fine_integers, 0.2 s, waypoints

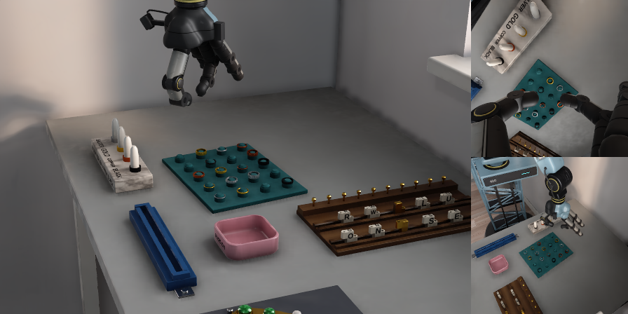R 593 164 909, 1 3 -100, 63 78 3, 36, tips 0 -31 158, 30 124 157, 0 29 160, -30 125 157. Base. Camera 376 -1213 1390, 19 90 -40, 98 -21 0
59300,16381,90896,10499,29554,456,3601,0,-3071,15810,3034,12441,15705,0,2860,15995,-3034,12452,15713,0,0,0

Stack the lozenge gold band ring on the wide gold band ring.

60582,16286,86581,10452,29456,520,3602,0,-3059,15816,3034,12431,15716,0,2871,15986,-3034,12485,15733,5,0,-2
